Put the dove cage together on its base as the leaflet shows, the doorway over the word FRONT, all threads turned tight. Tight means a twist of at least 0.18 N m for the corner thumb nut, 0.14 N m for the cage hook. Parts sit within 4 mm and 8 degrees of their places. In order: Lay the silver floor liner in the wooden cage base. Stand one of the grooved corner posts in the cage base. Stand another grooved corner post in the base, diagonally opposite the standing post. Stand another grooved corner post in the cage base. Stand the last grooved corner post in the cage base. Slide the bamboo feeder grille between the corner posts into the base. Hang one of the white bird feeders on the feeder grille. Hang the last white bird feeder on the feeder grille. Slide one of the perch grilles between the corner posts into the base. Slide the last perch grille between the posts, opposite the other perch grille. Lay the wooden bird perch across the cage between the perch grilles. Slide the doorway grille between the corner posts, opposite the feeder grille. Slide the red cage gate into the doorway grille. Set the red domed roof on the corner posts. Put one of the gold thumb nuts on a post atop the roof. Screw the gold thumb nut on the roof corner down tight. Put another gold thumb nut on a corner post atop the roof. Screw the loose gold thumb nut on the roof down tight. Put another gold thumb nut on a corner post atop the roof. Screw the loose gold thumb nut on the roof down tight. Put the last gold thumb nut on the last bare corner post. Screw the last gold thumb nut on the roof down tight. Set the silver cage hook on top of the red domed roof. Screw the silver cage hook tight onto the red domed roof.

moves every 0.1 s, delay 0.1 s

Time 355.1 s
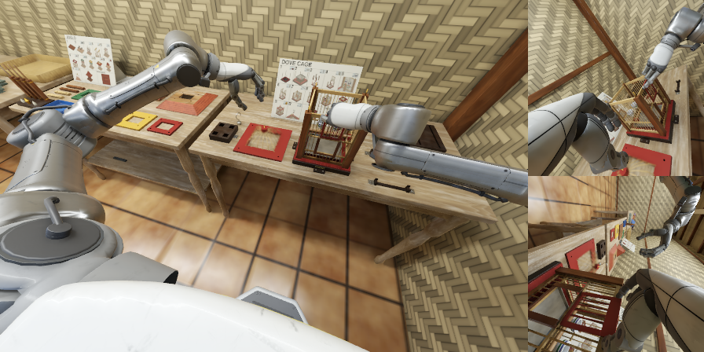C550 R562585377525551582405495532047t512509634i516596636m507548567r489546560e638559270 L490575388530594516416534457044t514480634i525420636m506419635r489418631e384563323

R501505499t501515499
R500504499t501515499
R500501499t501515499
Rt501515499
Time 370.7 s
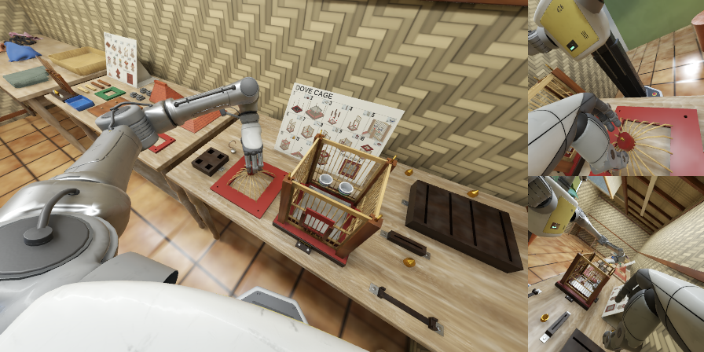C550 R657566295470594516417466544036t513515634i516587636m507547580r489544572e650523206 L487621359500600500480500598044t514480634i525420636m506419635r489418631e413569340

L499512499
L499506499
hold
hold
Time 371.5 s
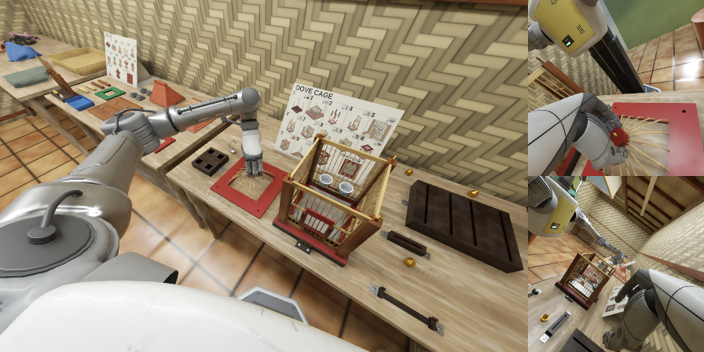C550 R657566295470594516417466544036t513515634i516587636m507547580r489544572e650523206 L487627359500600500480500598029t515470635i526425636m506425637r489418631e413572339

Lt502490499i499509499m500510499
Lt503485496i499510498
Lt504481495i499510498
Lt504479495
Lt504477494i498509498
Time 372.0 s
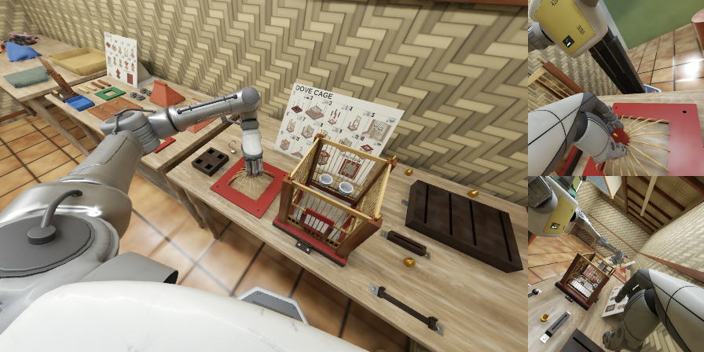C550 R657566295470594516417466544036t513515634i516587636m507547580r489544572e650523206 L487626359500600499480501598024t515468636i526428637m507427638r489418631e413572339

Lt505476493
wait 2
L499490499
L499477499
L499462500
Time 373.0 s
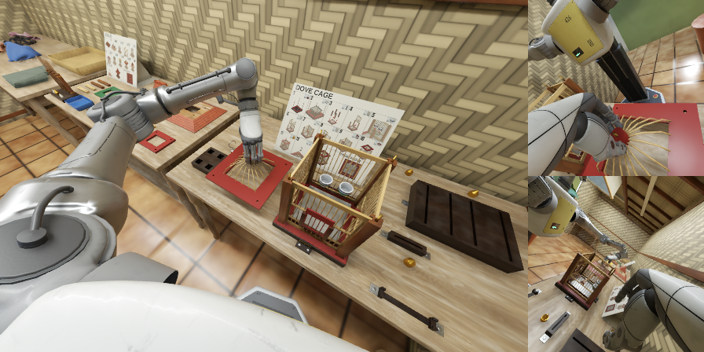C550 R657566295470594516417466544036t513515634i516587636m507547580r489544572e650523206 L487606359500600500480500598023t516466636i526427637m507425639r489418631e412561341

L499445499
L499445499
L499446499
L502450498
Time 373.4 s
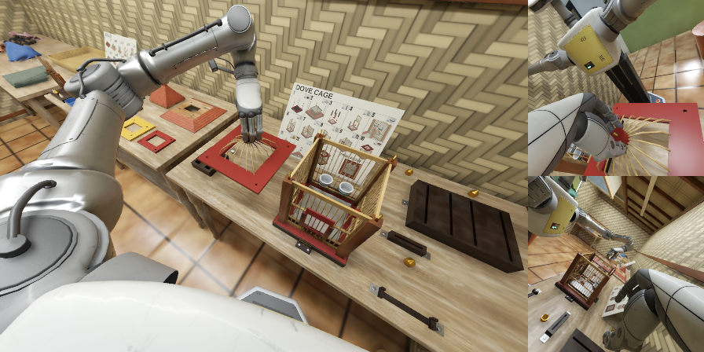C550 R657565295470594516417466544036t513515634i516587636m507547580r489544572e650523206 L487582359500600500480500598023t516466636i526427637m507425639r489418631e412545342

L506452495e512468501
L511457492e514463500
L516461489e517472501
L522467485e520480502
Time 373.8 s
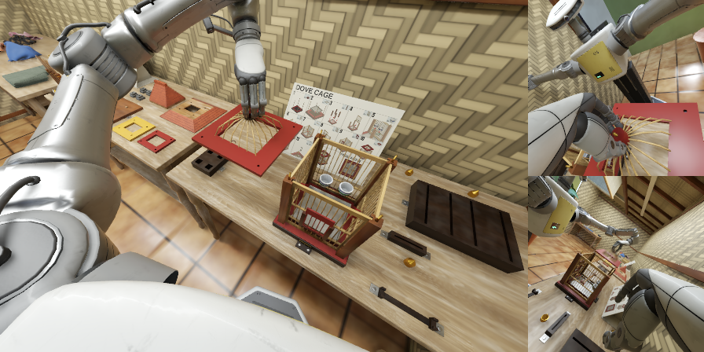C550 R657566295470594516417466544036t513515634i516587636m507547580r489544572e650523206 L490562357500600500480500598023t516466636i526427637m507425639r489418631e417532342

L527472482
L533477478
L537480475
L540483473
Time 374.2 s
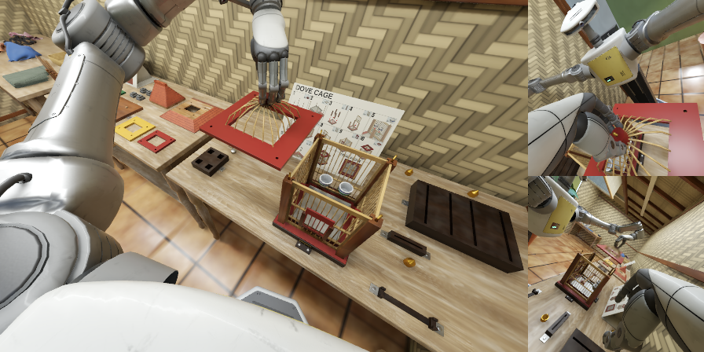C550 R657566295470594516417466544036t513515634i516587636m507547580r489544572e650523206 L502550350500600500480500598023t516466636i526427637m507425639r489418631e426524343

L542484472e536488502
L542484472e537487500
L542484472e539489499
L542485472e540492498
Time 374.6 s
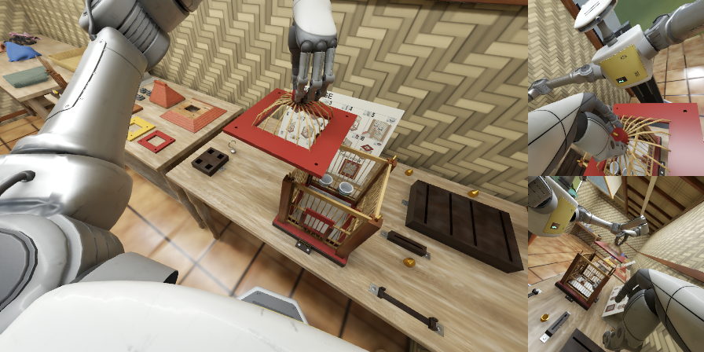C550 R657566295470594516417466544036t513515634i516587636m507547580r489544572e650523206 L521543338499600500480500598023t516466636i526427637m507425639r489418631e441519344

L541486473e541494497
L540488474e540495495
L537492475e537495493
L529504480e527500495
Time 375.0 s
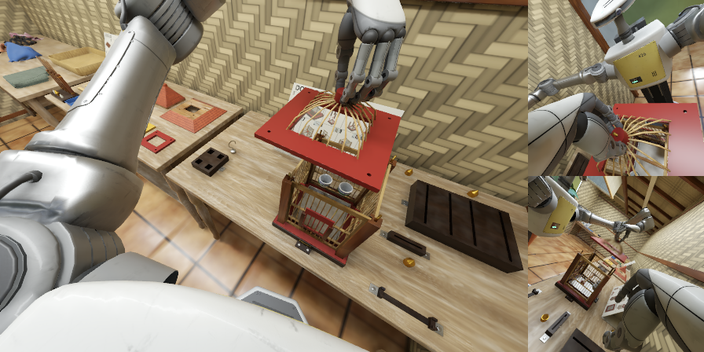C550 R657566295470594516417466544036t513515634i516587636m507547580r489544572e650523206 L540537327499600500480500598023t516466636i526427637m507425639r489418631e458515342

L520518487
L509531494
L501539498
L498534500e496520506
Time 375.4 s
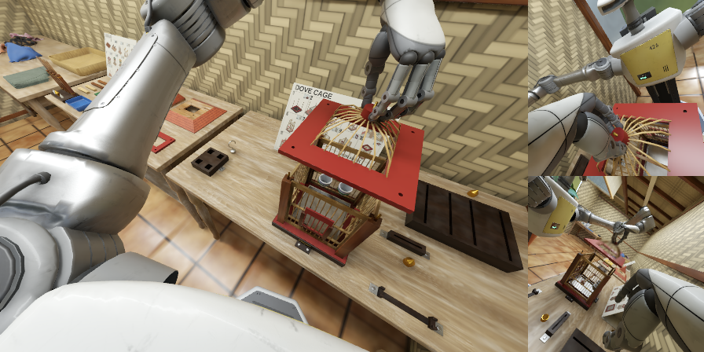C550 R656566295470594516417466544036t513515634i516587636m507547580r489544572e649523206 L550544321499600500480500598023t516466636i526427637m507425639r489418631e466518342

L498523499
L498511498
hold
hold
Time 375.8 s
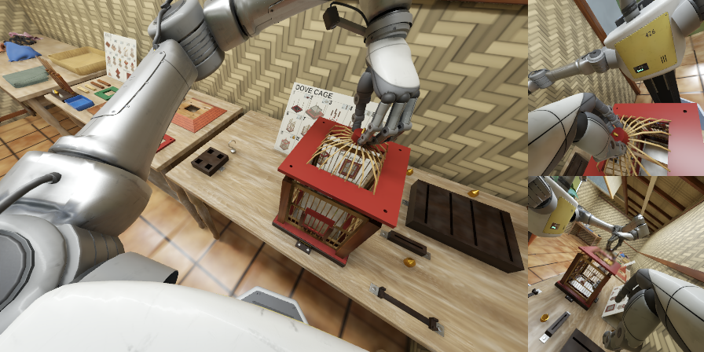C550 R657565295470594516417466544036t513515634i516587636m507547580r489544572e650522206 L550556320500600500480500598023t516466636i526427637m507425639r489418631e464524344

hold
hold
hold
hold
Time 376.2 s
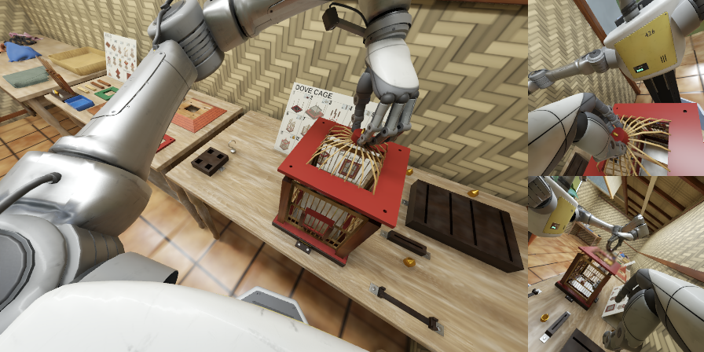C550 R657565295470594516417466544036t513515634i516587636m507547580r489544572e650522206 L550556321500600500480500598023t516466636i526427637m507425639r489418631e464524344

hold
hold
L499499500499500499500
L498499501498500498500
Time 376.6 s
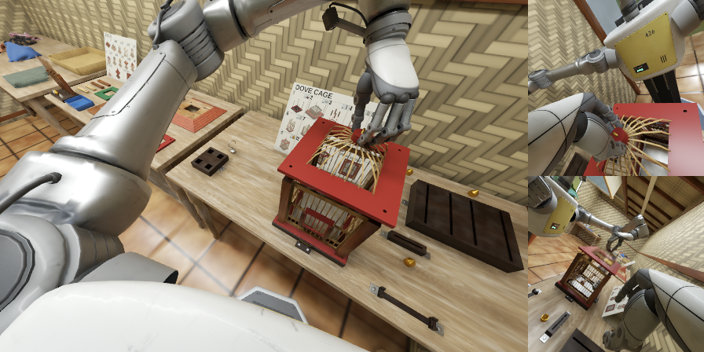C550 R656565295470594516417466544036t513515634i516587636m507547580r489544572e650522206 L550556321500600500480500598023t516466636i526427637m507425639r489418631e464524344

L498499501
L498500500499500499500
hold
hold
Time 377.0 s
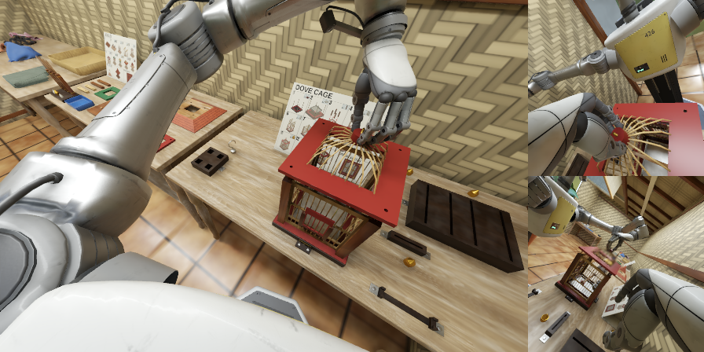C550 R657565295470594516417466544036t513515634i516587636m507547580r489544572e650522206 L550556321502600498480503598023t516466636i526427637m507425639r489418631e463525344

hold
hold
hold
hold
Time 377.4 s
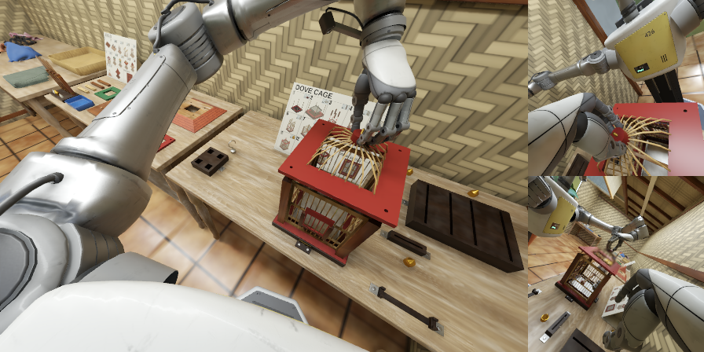C550 R657565295470594516417466544036t513515634i516587636m507547580r489544572e650522206 L550556321502600497480503598023t516466636i526427637m507425639r489418631e463526345

hold
hold
hold
L498500499
L498501498499500499500
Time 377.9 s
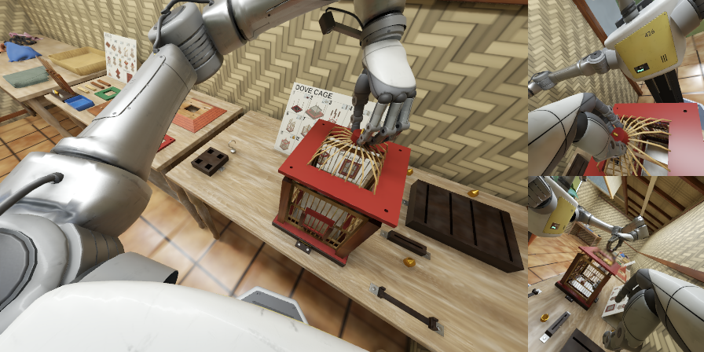C550 R657565295470594516417466544036t513515634i516587636m507547580r489544572e650522206 L550556321502600497480503598023t516466636i526427637m507425639r489418631e463526345

L498503498
L498503499
L498504499
L498505499
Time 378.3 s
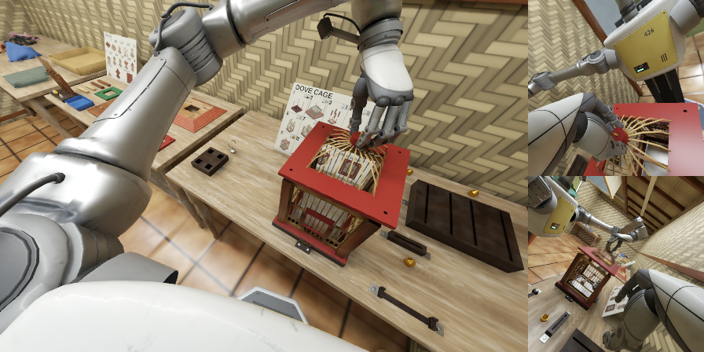C550 R657565295470594516417466544036t513515634i516587636m507547580r489544572e650522206 L550558321503600496480504598023t516465636i526427637m507425639r489418631e463527345

L499498499
hold
hold
hold
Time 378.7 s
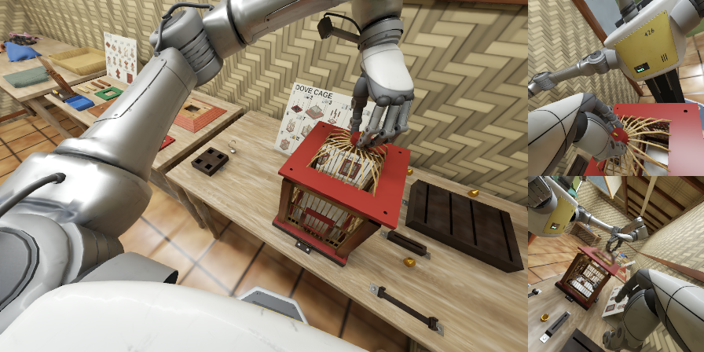C550 R657565295470594516417466544036t513515634i516587636m507547580r489544572e650522206 L550558321503600496480504598023t516466636i526427637m507425639r489418631e463527345

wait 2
L498499500
L498500500
hold
L498500499
L499501499
L499500499
L498499499
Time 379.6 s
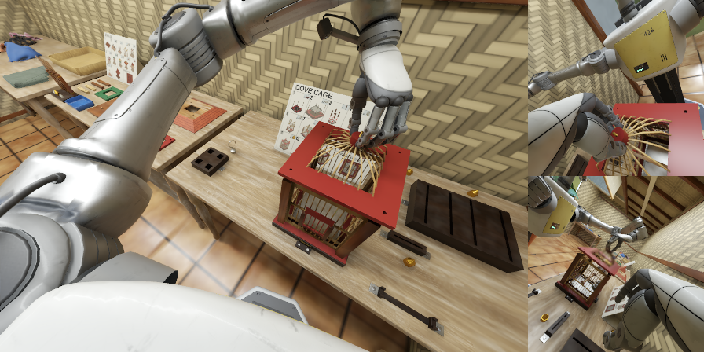C550 R657565295470594516417466544036t513515634i516587636m507547580r489544572e650522206 L550558321503600496480504598023t516465636i526427637m507425639r489418631e463527345

hold
L498498500
L499496500
L500497499
L499499498
L498501498
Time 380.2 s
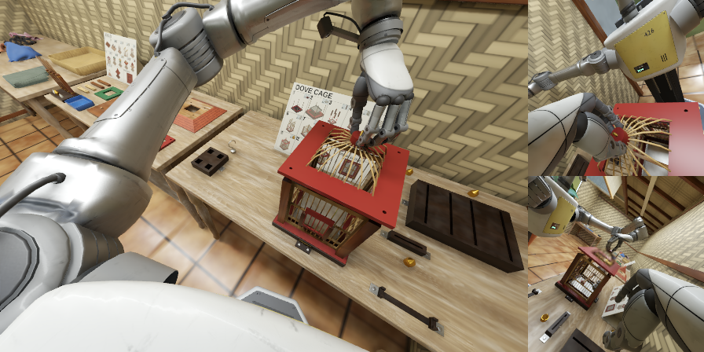C550 R657565295470594516417466544036t513515634i516587636m507547580r489544572e650522206 L550557321503600496480504598023t516465636i526426637m507425639r489418631e463527345

L498501499
L499500499
L499500499
L499501499
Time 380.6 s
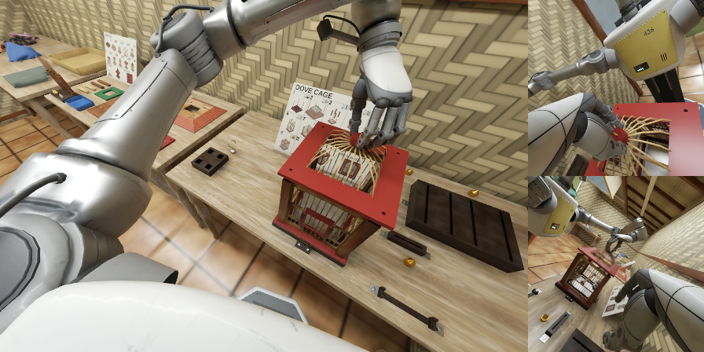C550 R657565295470594516417466544036t513515634i516587636m507547580r489544572e650522206 L550558321503600496480504598023t516465636i526426637m507425639r489418631e463528345

hold
L498500499
L498500499500499500500
L499501499
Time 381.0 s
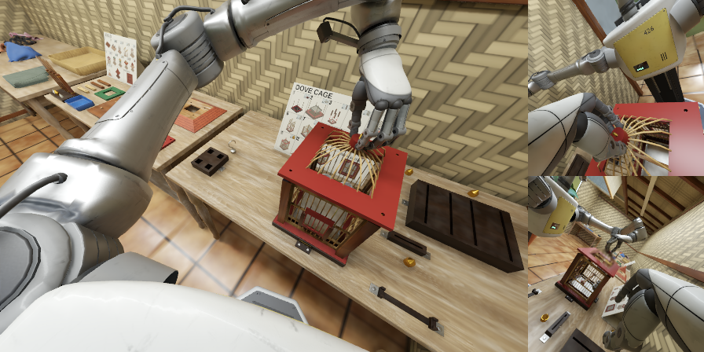C550 R657565295470594516417466544036t513515634i516587636m507547580r489544572e650522206 L550559321503600497480504598023t516465636i526426637m507425639r489418631e463528345

hold
L498500499501500501500
L498500499
L499500498
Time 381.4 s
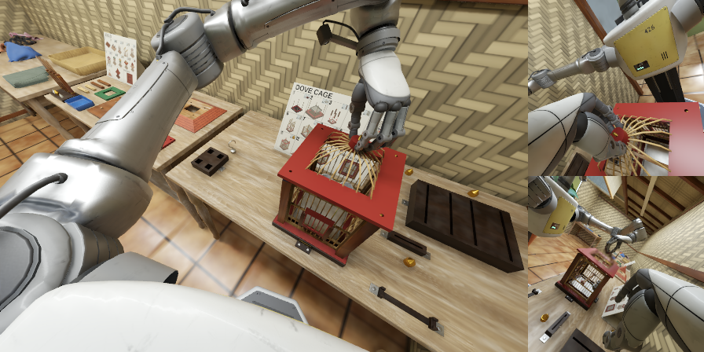C550 R657565295470594516417466544036t513515634i516587636m507547580r489544572e650522206 L550560321502600497479503598023t516465636i526426637m507425639r489418631e463528345

L499501499
L498501499
L498500499
L498500499
